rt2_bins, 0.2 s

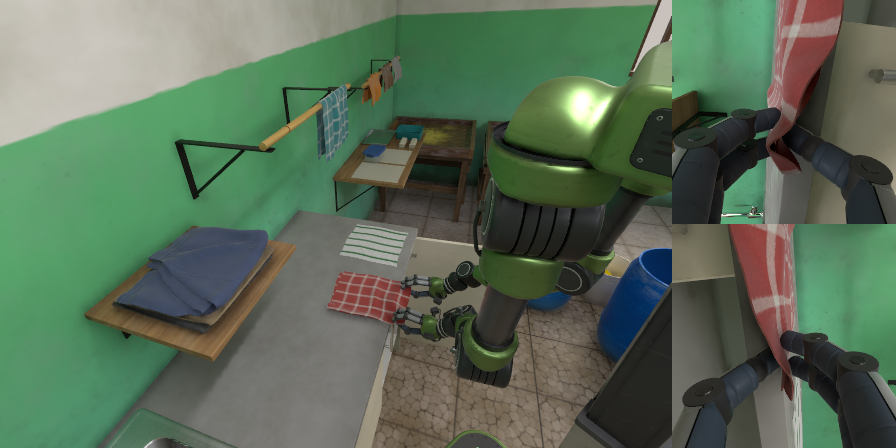R 551 -66 915, 73 68 -9, 7 6 100, 0, tips 0 -8 147, 12 6 147, -12 9 148. L 460 68 915, 87 49 -9, -8 -4 -100, 0, tips 0 6 142, 12 -10 145, -12 -8 144. Base. Camera -87 647 1838, 69 -46 -56, -58 -81 -5

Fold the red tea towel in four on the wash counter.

0 129 128 135 127 128 128 255 128 128 128 128 128 128 128 128 128 128 128 136 128 128 128 255 128 128 128 128 128 128 128 128 128 128 128 128
